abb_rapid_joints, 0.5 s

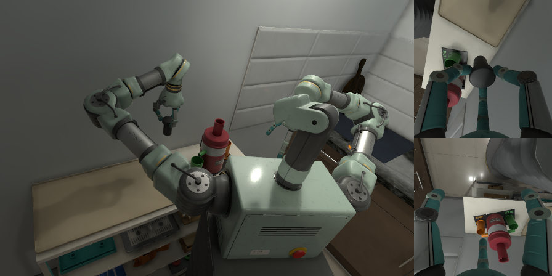R joints 111 40 -76 127 -105 127 137, 340 -160 1147, 0 0 -100, 0 100 0, 142, tips 0 -82 147, 71 41 147, -71 41 147. L joints 104 51 -80 105 -133 135 88, 480 291 1119, 10 5 -99, 10 99 6, 43, tips 0 29 146, 27 -15 146, -25 -14 146. Torso joints 377. Base. Camera -342 305 1672, 78 -18 -60, -10 -98 17
T_ROB_R: MoveAbsJ [111.0,40.4,-75.8,126.7,-105.2,126.9,136.5], vmax, fine, tool0;
T_ROB_R: g_MoveTo 142.1;
T_ROB_R: Set_thumb [0.0,-81.8,146.7];
T_ROB_R: Set_index [70.7,40.8,146.7];
T_ROB_R: Set_middle [-70.7,40.8,146.7];
T_ROB_L: MoveAbsJ [104.1,51.4,-80.3,105.3,-132.8,135.2,88.5], vmax, fine, tool0;
T_ROB_L: g_MoveTo 43.0;
T_ROB_L: Set_thumb [0.0,28.8,146.2];
T_ROB_L: Set_index [27.1,-15.4,145.8];
T_ROB_L: Set_middle [-24.8,-14.3,145.9];
Set_torso [376.5];
Set_base [0.0,0.0,0.0];

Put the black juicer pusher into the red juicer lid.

T_ROB_R: MoveAbsJ [111.0,40.4,-75.7,126.7,-105.2,126.9,136.6], vmax, fine, tool0;
T_ROB_L: MoveAbsJ [109.3,29.9,-80.0,91.5,-132.2,139.1,94.6], vmax, fine, tool0;
T_ROB_L: g_MoveTo 28.4;
T_ROB_L: Set_thumb [0.0,16.3,141.8];
T_ROB_L: Set_index [12.0,-5.7,139.1];
T_ROB_L: Set_middle [-9.1,-5.8,139.7];
Set_base [-0.1,0.0,0.0];
